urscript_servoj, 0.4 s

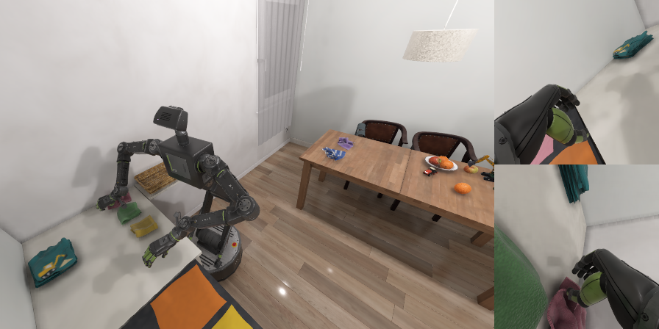R joints 45 78 -88 108 4 -72 74, 378 -538 803, -11 -62 -78, 95 -30 11, 30, tips 15 25 124, 21 69 126, 4 69 125, -12 69 122, -27 71 109. L joints 73 67 -99 126 7 -34 77, 473 171 931, 37 -20 -91, -81 41 -42, 51, tips 15 -14 125, 21 -80 125, 4 -80 126, -13 -81 122, -28 -82 110. Torso joints 436. Base. Camera 636 794 1774, -69 -43 -58, -50 86 -4
servoj([0.7846, 1.3617, -1.5389, 1.8809, 0.0705, -1.2604, 1.2982]) # right
rq_move(176) # right
set_thumb([0.015, 0.025, 0.124]) # right
set_index([0.021, 0.069, 0.126]) # right
set_middle([0.004, 0.069, 0.125]) # right
set_ring([-0.012, 0.069, 0.122]) # right
set_little([-0.027, 0.071, 0.109]) # right
servoj([1.2805, 1.1764, -1.7358, 2.1960, 0.1139, -0.5932, 1.3453]) # left
rq_move(119) # left
set_thumb([0.015, -0.014, 0.125]) # left
set_index([0.021, -0.080, 0.125]) # left
set_middle([0.004, -0.080, 0.126]) # left
set_ring([-0.013, -0.081, 0.122]) # left
set_little([-0.028, -0.082, 0.110]) # left
set_torso([0.436])
set_base([0.000, 0.000, 0.0000])

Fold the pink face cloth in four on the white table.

servoj([0.7886, 1.3577, -1.5353, 1.8699, 0.0755, -1.2536, 1.2905]) # right
rq_move(206) # right
set_thumb([0.016, 0.031, 0.123]) # right
set_index([0.021, 0.064, 0.124]) # right
set_middle([0.004, 0.068, 0.125]) # right
set_ring([-0.012, 0.063, 0.122]) # right
set_little([-0.027, 0.065, 0.109]) # right
rq_move(118) # left
set_ring([-0.013, -0.080, 0.122]) # left
set_base([0.000, 0.000, 0.0001])
